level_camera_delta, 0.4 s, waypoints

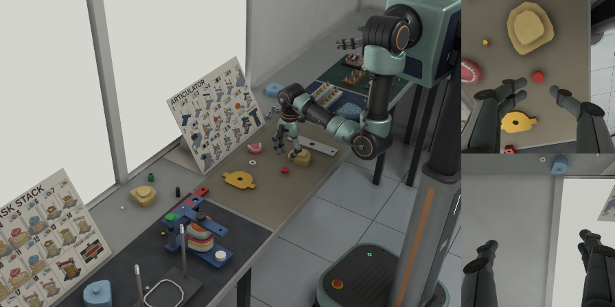R 472 885 1979, -71 25 66, -65 12 -75, 126, tips 0 -75 146, 12 74 147, -12 74 147. L 199 1134 1544, 0 100 -1, 62 0 -78, 35, tips 0 27 145, 12 -25 147, -12 -26 147. Base. Camera 2019, 0 59 81, 100 0 0

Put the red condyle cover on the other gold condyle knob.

R498499497500500500500t500500500i500500500m500500500 L499505497500500500500t500500500i500500499m500500499 B500499500
